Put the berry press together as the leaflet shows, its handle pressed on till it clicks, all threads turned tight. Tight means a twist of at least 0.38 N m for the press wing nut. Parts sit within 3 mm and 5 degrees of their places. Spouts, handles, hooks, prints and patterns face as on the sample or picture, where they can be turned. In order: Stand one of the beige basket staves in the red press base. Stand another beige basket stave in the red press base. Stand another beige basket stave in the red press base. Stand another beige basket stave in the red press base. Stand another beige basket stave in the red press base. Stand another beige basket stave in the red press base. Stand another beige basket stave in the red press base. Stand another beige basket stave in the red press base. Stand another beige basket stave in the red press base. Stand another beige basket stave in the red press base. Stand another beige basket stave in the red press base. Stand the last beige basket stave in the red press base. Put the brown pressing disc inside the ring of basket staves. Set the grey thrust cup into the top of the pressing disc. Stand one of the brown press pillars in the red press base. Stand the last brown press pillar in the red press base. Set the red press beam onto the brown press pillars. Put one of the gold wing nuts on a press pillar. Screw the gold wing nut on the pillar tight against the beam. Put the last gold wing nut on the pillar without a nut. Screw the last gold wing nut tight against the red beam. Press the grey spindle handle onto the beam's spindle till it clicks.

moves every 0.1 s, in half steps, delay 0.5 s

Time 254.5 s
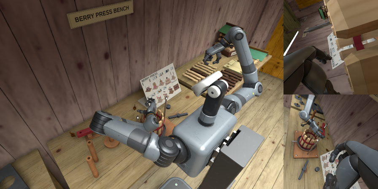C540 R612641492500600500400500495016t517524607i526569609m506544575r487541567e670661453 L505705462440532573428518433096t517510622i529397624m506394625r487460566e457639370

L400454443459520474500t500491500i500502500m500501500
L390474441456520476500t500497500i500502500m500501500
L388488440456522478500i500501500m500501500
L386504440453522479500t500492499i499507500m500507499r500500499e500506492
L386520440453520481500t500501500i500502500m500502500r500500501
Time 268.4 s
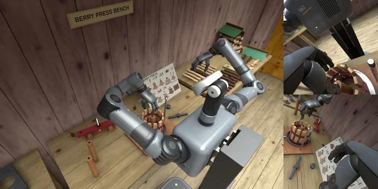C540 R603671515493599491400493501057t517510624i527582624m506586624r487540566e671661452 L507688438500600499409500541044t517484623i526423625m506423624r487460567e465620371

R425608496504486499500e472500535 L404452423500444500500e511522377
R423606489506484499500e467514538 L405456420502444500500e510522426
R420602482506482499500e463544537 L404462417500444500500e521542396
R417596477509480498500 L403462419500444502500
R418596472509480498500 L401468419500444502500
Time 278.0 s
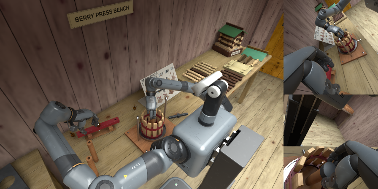C540 R519711446500600499495499400039t517518624i526574625m506573624r486543556e601686482 L437660380501600500444500417044t517484623i526423625m506423624r487460567e471635297

Rr500499505
Rr500500504
Rt500501500
hold
hold
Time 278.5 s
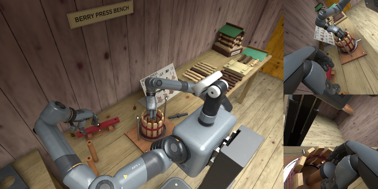C540 R519712446500600499495499400047t517514624i526578625m506578624r487540562e601686482 L437660380501600500444500417044t517484623i526423625m506423624r487460567e471635297

R500478500 L496514489500508500500t500503500i500497500m500497500
R502452500500502500500 L489528477500518500500
R507428506500514500500 L483544467500526500500
R515416514500526500500 L479558465500532500500m500499500
R534410532500536500500 L480572463500540500500
R554412551498542500500 L480580463500544500500
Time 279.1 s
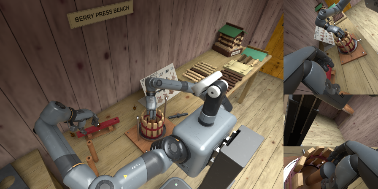C540 R519711446500600499495499400047t517515624i526579625m506578624r487540566e601685482 L437661380501600500443500418044t517484623i526423625m506423624r487460567e472635297

R570420565498546500500e595452505 L484580470500542500500
R580428573500548500500 L489576477500538502500
R586436576500548500500 L493568484500534502500
R587442577498548498500 L496556491500526500500
R589448581498548498500 L497542495500516500500
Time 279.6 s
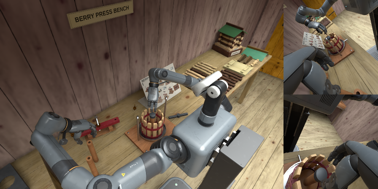C540 R524690451499600500473500404047t517515624i526579625m506578624r487540566e610676485 L431676371501600500422501438050t516487623i527420625m506420624r487460567e470635299

R588454583500548498500 L498530500500508502500
R590458583500548498500 L500516500500504502500
R594460584500550498500
R596464585500550498500
R594470586498548498500
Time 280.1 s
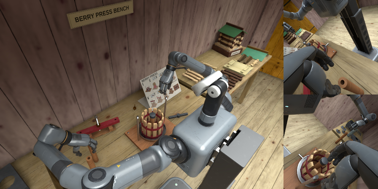C540 R546672471499600499434499425047t517515624i526579625m506578624r487540566e640664479 L429695366501600500406501465050t516487623i527420625m506420624r487460567e466634304

R590476585498546498500
R585482580500544498500
R575494568500536498500
R562504555498528498500
R543514538
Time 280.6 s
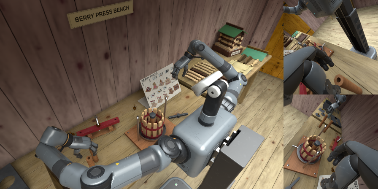C540 R570661494499600500407499463047t517515624i526579625m506578624r487540566e657661468 L429698366501600500405501467050t516487623i527420625m506420624r487460567e466634305

R523520524500504498500
R510516512 L500500500
hold
hold
hold
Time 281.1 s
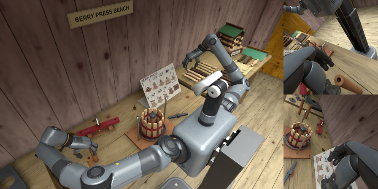C540 R589658512500600499400499495047t517515624i526579625m506578624r487540566e660665465 L429697366500600500406500467050t516487623i527420625m506420624r487460567e466634305

L500524500
L500548500
L498550500
L498542500
L500534500
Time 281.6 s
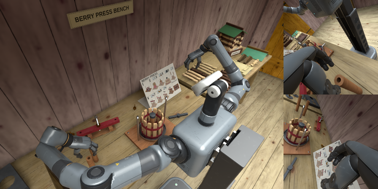C540 R591660514500600499400500495047t517515624i526579625m506578624r487540566e660666465 L429697366500600500406500467050t516487623i527420625m506420624r487460567e466634305

L502528500e495508503
L500516500e498510498
Le500504498
hold
Lt500497500i500503500m500503500
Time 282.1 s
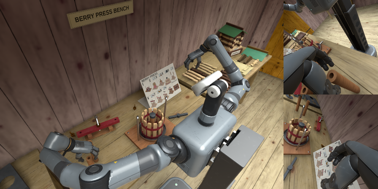C540 R591660514500600499400500495047t517515624i526579625m506578624r487540566e660666465 L429709366501600500406501467050t516487623i527420625m506420624r487460567e464635307

Lt500494500i500505500m500505500
Lm500505500
Lt500496500i500505500m500505500
Lt500497500i500505500m500505500
Lt500497500i500505500m500505500
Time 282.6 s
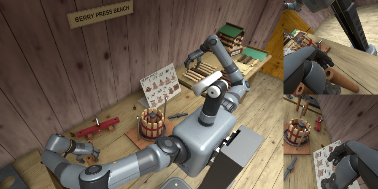C540 R591660514500600499400500495047t517515624i526579625m506578624r487540566e660666465 L429711366500600500406500467049t516486623i526421625m506421624r487460567e464636307

Lt500497500i500505500m500505500
Lt500497500i500505500m500505500
Lt500496500i500505500m500505500
Lt500496500i500505500m500505500
Lt500501500i500505500m500502500
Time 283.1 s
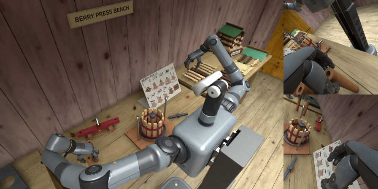C540 R591660514500600499400500495047t517515624i526579625m506578624r487540566e660666465 L429711366500600500406500467034t517479623i526429625m506429624r487460567e464636307

Lt501495499i500502499m500502499
Lt501488498i500503499m500504498r500500497
Lt502482496i500505498m500506497
Lt501485496i499507498r500500497
Lt501484496i499509497m500508497r500500497
